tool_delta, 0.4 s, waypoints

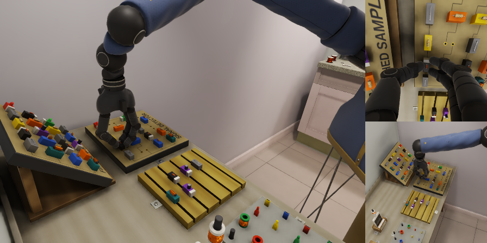R -169 424 640, 2 100 1, 74 -2 67, 9, tips 0 -15 175, 15 16 177, -15 16 177. Base. Camera 1261, 3 47 88, 100 -7 0

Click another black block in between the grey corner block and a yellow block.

R500502520500500500491t500536478i500469485m500469484 B500500500
